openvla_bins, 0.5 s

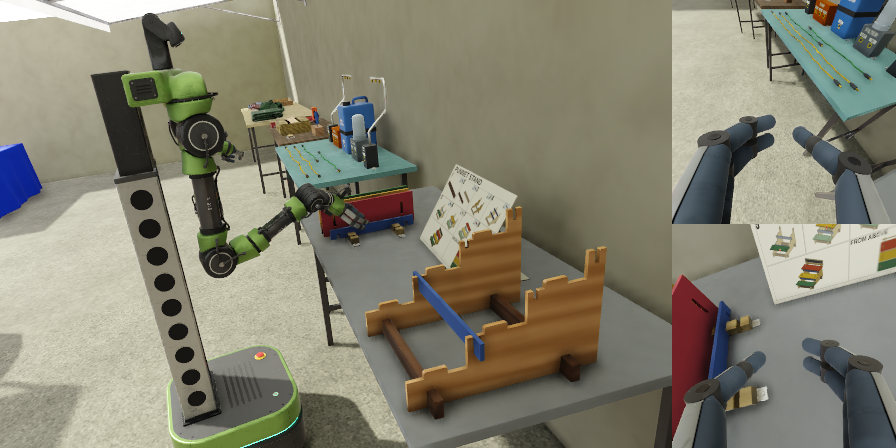R 91 -15 1641, 82 46 35, 10 47 -87, 39, tips 0 -29 146, 12 28 147, -12 28 147. L -477 -314 2222, 22 24 95, 97 -4 -22, 19, tips 0 18 146, 12 -18 146, -12 -17 147. Base. Camera 692, -12 -93 -35

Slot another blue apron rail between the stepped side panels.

122 122 221 129 76 106 80 128 128 128 128 128 128 128 128 128 128 128 128 128 128 128 37 128 128 128 128 128 128 128 128 128 128 128 128
